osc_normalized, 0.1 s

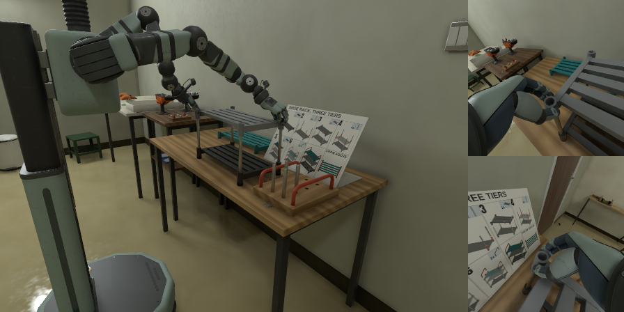R 712 -204 937, 49 10 -86, 18 -98 -1, 17, tips 12 21 104, 19 50 105, 4 50 104, -9 36 46. L 505 168 941, 50 -23 -83, -42 -91 0, 18, tips 13 -22 104, 21 -54 105, 5 -52 105, -8 -36 47. Base. Camera 1 -980 1147, 50 80 -33, 85 -53 1

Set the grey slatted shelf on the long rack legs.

[0.008, -0.002, 0.001, 0.000, 0.000, 0.000, 0.96, 0.000, 0.000, 0.000, 0.000, 0.000, 0.000, 0.000, 0.000, 0.000, 0.000, 0.000, 0.000, -0.001, -0.009, 0.001, 0.000, 0.000, 0.000, 0.92, 0.000, 0.000, 0.000, 0.000, 0.000, 0.000, 0.000, 0.000, 0.000, 0.000, 0.000, 0.000, 0.000, 0.000, 0.000]
